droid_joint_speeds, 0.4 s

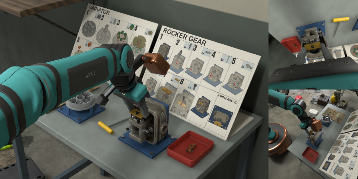R joints -17 2 102 -10 53 23, 739 174 145, 42 -2 -91, 4 100 0, 51. Camera -2 -428 756, 67 56 -49, 64 -77 0

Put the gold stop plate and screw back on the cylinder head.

[0.00, 0.00, 0.02, 0.00, -0.03, 0.00, 0.63]
